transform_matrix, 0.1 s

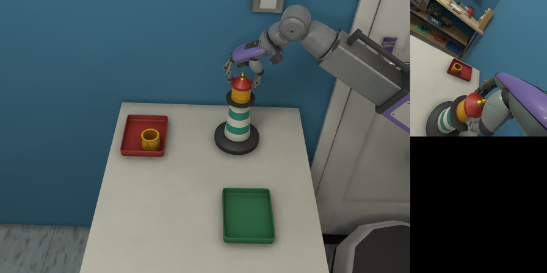R 664 -317 228, 0 0 -100, 85 -53 0, 50, tips 12 14 122, 24 78 123, 7 80 123, -8 29 64, -17 31 56. Camera 950 588 970, -14 -69 -71, -98 18 2
matrix: 0.527 0.850 0.003 0.664 0.850 -0.527 0.005 -0.317 0.006 0.000 -1.000 0.228; gripper: 0.050; thumb: 0.012 0.014 0.122; index: 0.024 0.078 0.123; middle: 0.007 0.080 0.123; ring: -0.008 0.029 0.064; little: -0.017 0.031 0.056

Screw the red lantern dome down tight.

matrix: 0.542 0.840 0.002 0.663 0.840 -0.542 0.005 -0.318 0.005 -0.001 -1.000 0.228; gripper: 0.036; thumb: 0.011 0.014 0.122; index: 0.024 0.077 0.123; middle: 0.007 0.079 0.123; ring: -0.008 0.029 0.065; little: -0.016 0.031 0.057
